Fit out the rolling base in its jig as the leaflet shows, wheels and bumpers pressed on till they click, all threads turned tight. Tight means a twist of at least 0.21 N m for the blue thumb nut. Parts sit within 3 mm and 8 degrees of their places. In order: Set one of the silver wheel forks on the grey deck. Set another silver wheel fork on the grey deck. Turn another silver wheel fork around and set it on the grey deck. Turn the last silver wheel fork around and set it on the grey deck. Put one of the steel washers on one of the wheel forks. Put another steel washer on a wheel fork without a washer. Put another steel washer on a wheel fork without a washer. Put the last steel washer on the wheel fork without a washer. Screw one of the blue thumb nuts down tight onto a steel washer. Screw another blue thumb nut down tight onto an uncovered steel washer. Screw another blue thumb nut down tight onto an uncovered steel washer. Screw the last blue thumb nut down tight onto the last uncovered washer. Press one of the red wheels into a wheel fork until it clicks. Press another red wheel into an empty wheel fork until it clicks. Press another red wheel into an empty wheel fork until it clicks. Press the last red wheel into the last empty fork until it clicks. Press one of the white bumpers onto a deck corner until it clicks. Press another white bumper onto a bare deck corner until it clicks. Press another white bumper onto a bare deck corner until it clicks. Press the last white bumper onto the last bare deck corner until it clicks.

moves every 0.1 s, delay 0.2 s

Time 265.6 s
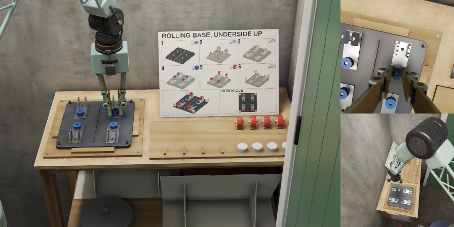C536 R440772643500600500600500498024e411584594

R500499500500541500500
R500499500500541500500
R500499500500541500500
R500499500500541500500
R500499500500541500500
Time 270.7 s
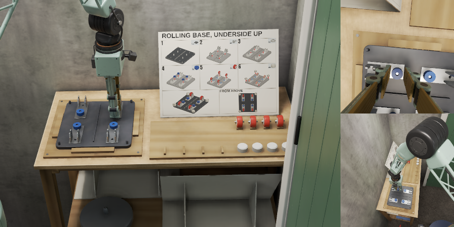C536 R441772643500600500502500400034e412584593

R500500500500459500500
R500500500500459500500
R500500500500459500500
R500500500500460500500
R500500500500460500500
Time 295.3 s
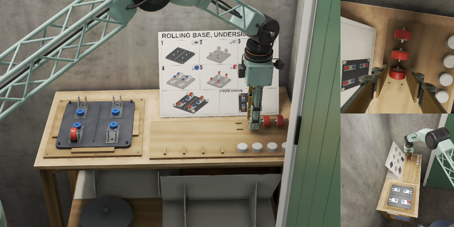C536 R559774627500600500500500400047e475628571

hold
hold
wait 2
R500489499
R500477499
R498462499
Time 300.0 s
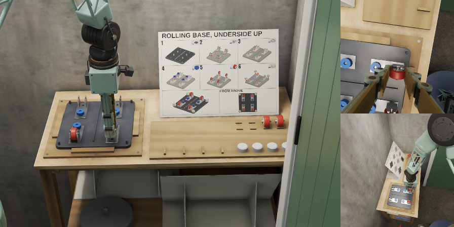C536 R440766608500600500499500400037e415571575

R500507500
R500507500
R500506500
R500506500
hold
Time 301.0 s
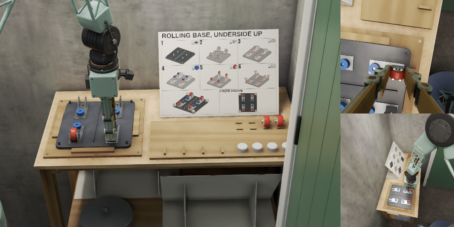C536 R440769608500600500499500400037e416573577

R500499501
hold
hold
hold
R500499500500500500512
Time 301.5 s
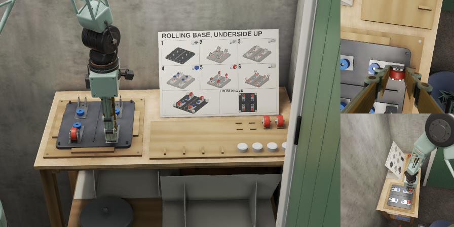C536 R440769608500600500499500400037e416573577

hold
hold
hold
hold
hold
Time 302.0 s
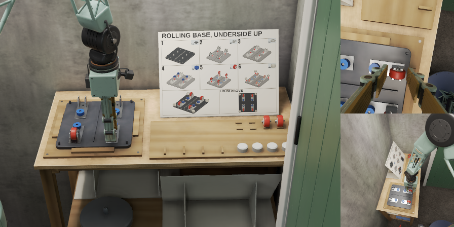C536 R440768608500600500499500400050e416572577

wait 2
R500485500
R504472501
R521469502
R541481505
R554492507
R556497507
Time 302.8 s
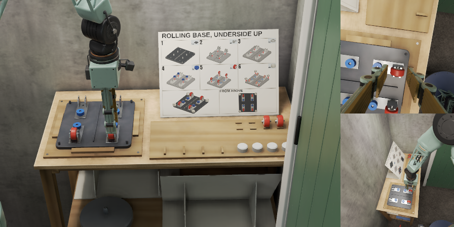C536 R443759609501600501499501400050e414567571

R558500507
R557501506
R557500506
R557501507
R557500507
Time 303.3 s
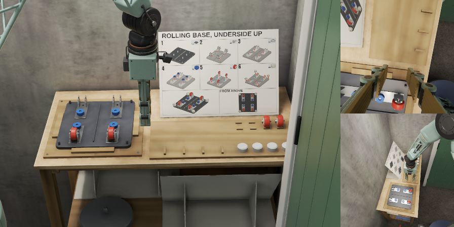C536 R471757613498600500499500400050e428573567

R557501507
R557501506
R557501507
R557501507
R557501507
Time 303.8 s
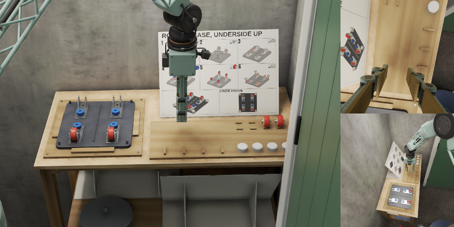C536 R501757617498600500499500400050e443584567

R556501507
R556501507501499498500
R557502507
R557502507
R556501507
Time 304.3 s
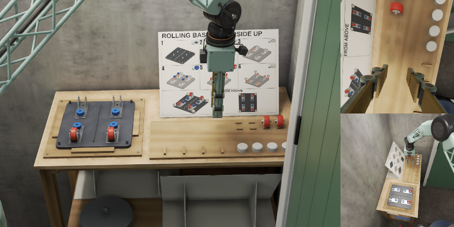C536 R527757621498600499499499400050e457598567

R555501507
R551503506
R546505505
R537509505
R528513504
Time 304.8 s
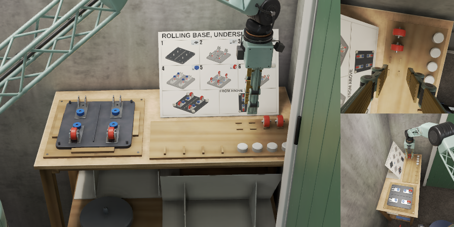C536 R558757625497600499500499400050e472619568

R516516503
R507516501
R501510501
hold
R499500500
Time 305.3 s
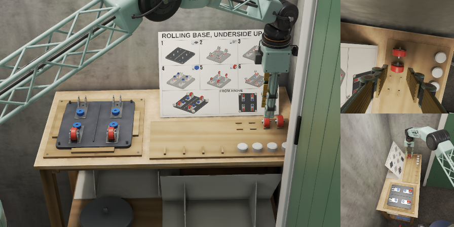C536 R570763627498600500500500400050e479634569

R500500500500500499500
R500501500
R500508500
R500515500
R500520500
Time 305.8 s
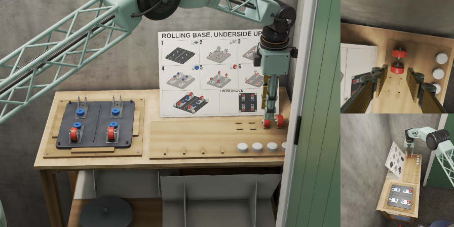C536 R570764627500600500500500400050e479633569

R499519500
R500515500
R500511500
R500505500
hold
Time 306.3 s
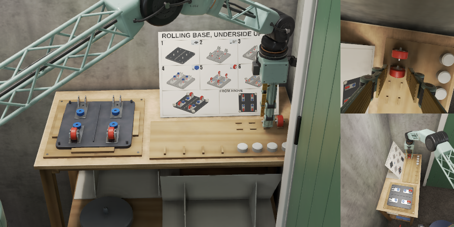C536 R570772627500600500500500400050e480638570

hold
R500500500500500500479
hold
hold
hold
hold
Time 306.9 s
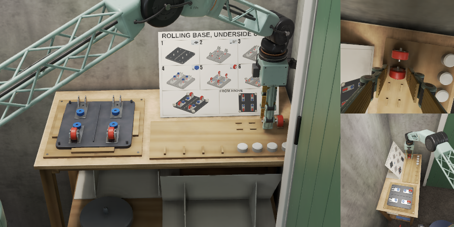C536 R570774627500600500500500400048e480638570

hold
hold
hold
R500488500
R499475500
R496459500
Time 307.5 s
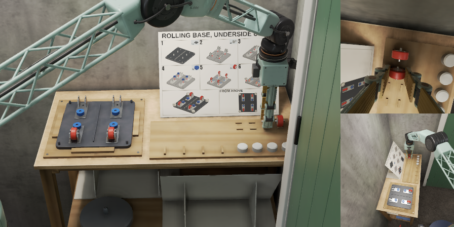C536 R570774627500600500500500400037e480638570

R492454501
R478459504
R462472506
R450488508
R445495510
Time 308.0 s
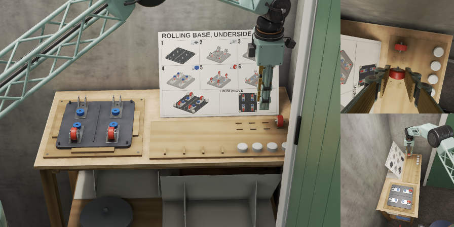C536 R564754627501600501500501400037e474624568

R443499510
R443499510
R443499509
R443499510
R443500510
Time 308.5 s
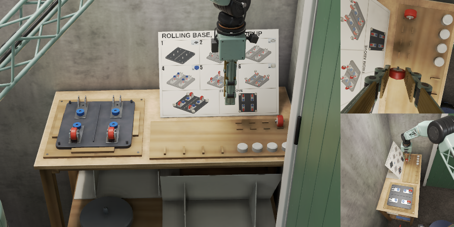C536 R535752632502600501500501400037e458603571

R443500509
R443500510
R444499510500501502500
R443499510
R443500509
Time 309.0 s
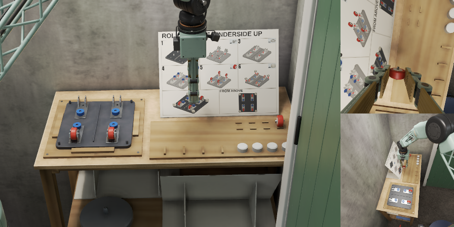C536 R505752636502600501499501400037e442590575

R443500509
R444500510499500502500
R444500511
R444500512
R444500512
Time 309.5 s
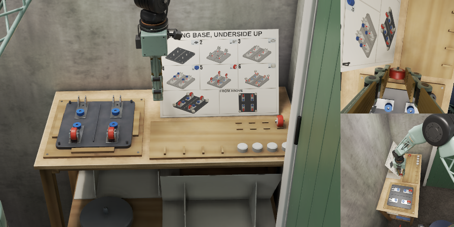C536 R479752640502600501499501400037e426580579

R444500513
R444500515
R445500517
R446500519
R448500520
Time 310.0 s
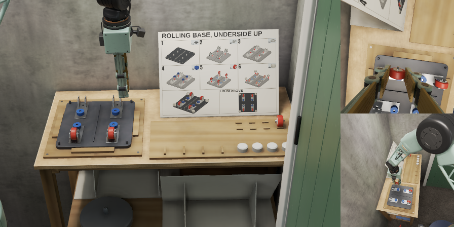C536 R446752647502600500499500400037e410575584

R453501521
R458503521
R466507518
R475511514
R486514508
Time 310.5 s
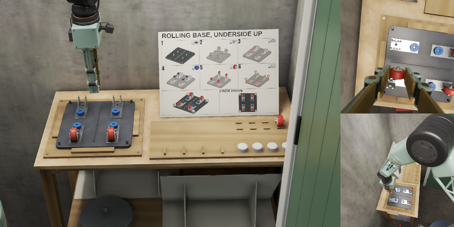C536 R423753655502600499499499400037e394574591

R495515503
R500510501
hold
hold
R500500500
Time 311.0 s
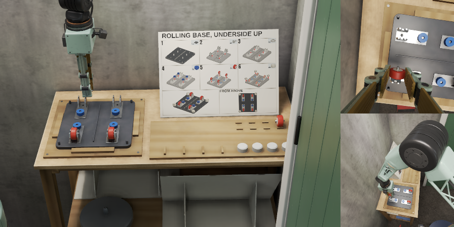C536 R416759659500600500499500400037e392578596

R498501500
R488502500
R478504500
R481507500
R492508500
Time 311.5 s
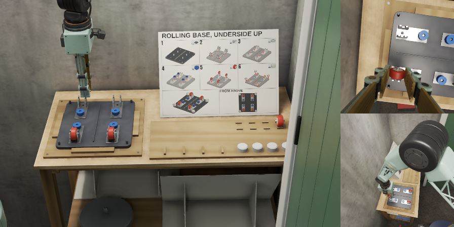C536 R413760659500600500498500400037e391578596

R500510500
R501512500
R501512500
R500511500
R500507500
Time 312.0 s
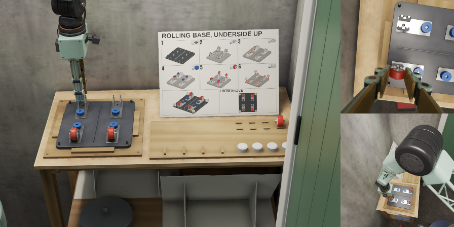C536 R410764659500600500499500400037e389580599

R500506500
R500506500
R500507500
R500506500
R500506500
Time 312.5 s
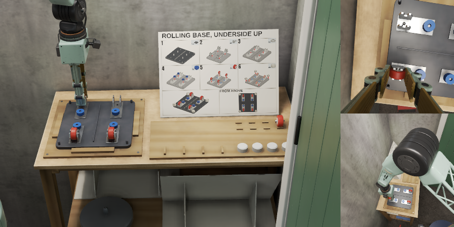C536 R410769659500600500499500400037e390583602

R500507500
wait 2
R500504500
R500501500
R500500500
R500499500
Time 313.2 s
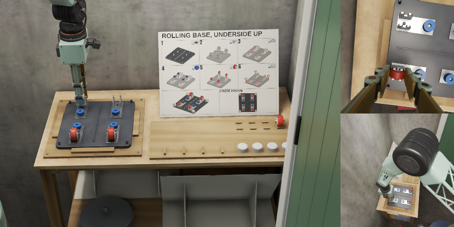C536 R410769659500600500499500400037e390583602

hold
hold
hold
R500499500500500500512
hold
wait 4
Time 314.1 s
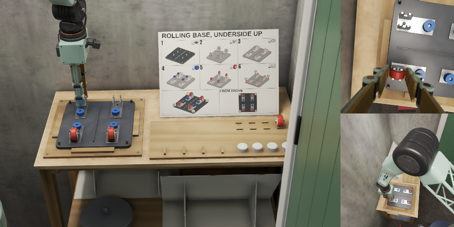C536 R410768659500600500499500400049e390582602

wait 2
R501485500
R504472499
R520470492
R537481485
R549491481
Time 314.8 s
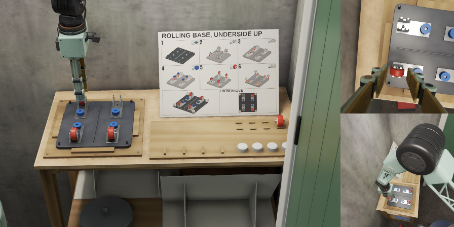C536 R411761658500600500499500400050e389579598

R552496479
R553500479
R552501479
R552500480
R553500481
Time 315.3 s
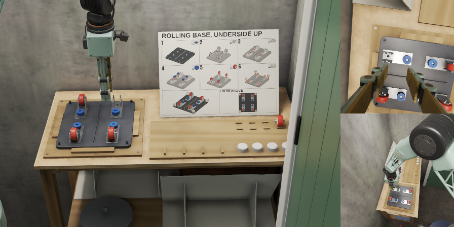C536 R437757649499600500499500400050e403576589

R554500482
R553500484
R554501486
R554501487
R555501487
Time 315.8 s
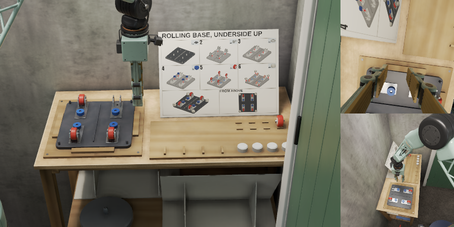C536 R464757640498600500499500400050e420579582

R555500489
R555500490
R555501492
R555500492
R555501493
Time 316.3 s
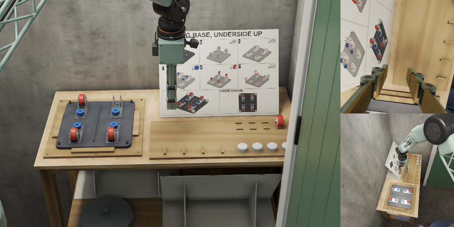C536 R493757635498600500499500400050e436586577

R556500494
R556501495
R556501495
R556501495
R556501494
